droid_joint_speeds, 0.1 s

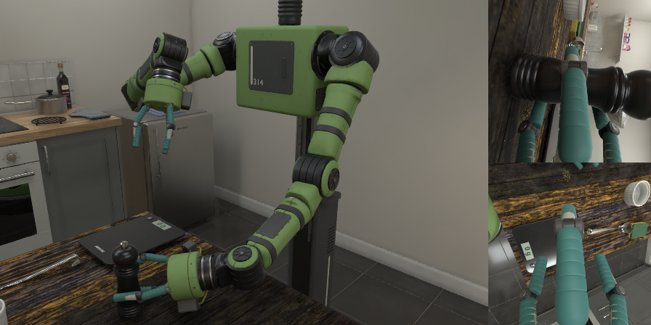R joints 63 24 -56 118 -125 102 139, 479 -27 266, 39 22 -89, 81 39 45, 73. L joints 29 4 5 45 91 -52 19, 650 104 56, 67 -72 -18, 49 25 84, 62. Torso joints 875. Camera 964 725 509, -68 -67 -31, -70 71 0

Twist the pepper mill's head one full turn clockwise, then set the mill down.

[0.00, -0.01, 0.00, -0.01, 0.00, 0.00, 0.00, 0.29, 0.02, 0.00, 0.02, -0.08, 0.03, -0.01, -0.07, 0.49, 0.000]
